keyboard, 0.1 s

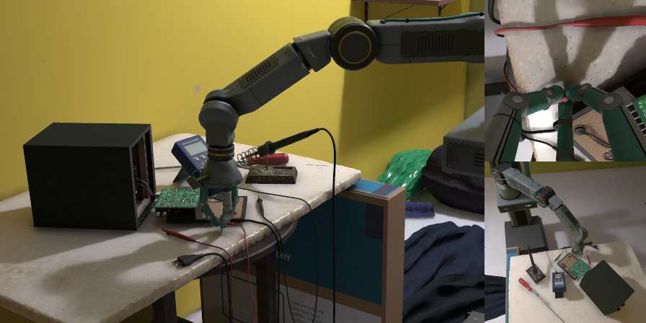R -76 732 1672, -4 100 -2, -33 1 94, 5, tips 0 -11 146, 9 4 146, -10 6 147. Camera 760, -1 33 94, 100 4 0

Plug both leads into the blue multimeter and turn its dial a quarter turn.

> r8 w1 x5
